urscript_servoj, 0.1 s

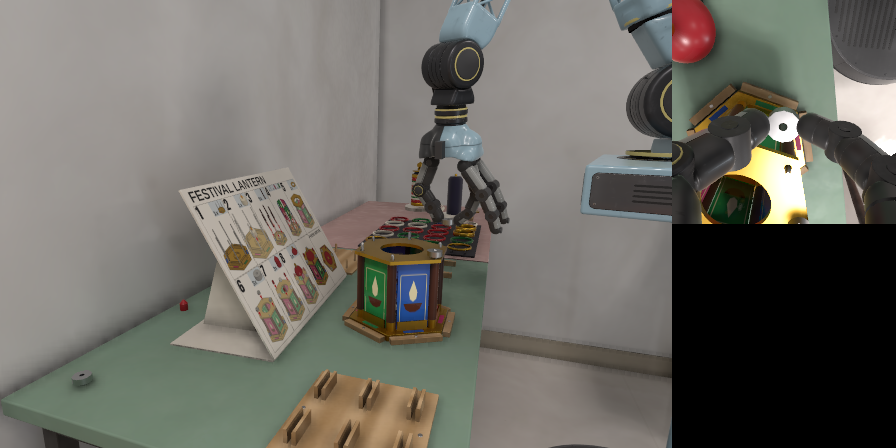R joints -14 18 22 139 -26 30 -123, 402 200 192, 1 -12 -99, -100 -3 0, 19, tips 0 -23 175, 30 97 175, 0 20 178, -30 97 175. Torso joints 567. Camera 108 1027 357, 55 -81 -21, -83 -57 0
servoj([-0.2517, 0.3194, 0.3865, 2.4279, -0.4547, 0.5296, -2.1392])
rq_move(223)
set_thumb([0.000, -0.023, 0.175])
set_index([0.030, 0.097, 0.175])
set_middle([0.000, 0.020, 0.178])
set_ring([-0.030, 0.097, 0.175])
set_torso([0.567])

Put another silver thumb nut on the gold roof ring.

servoj([-0.2074, 0.3311, 0.4665, 2.3769, -0.5088, 0.5618, -2.3877])
rq_move(248)
set_thumb([0.000, -0.016, 0.173])
set_index([0.030, 0.095, 0.176])
set_middle([0.000, 0.010, 0.174])
set_ring([-0.030, 0.096, 0.176])
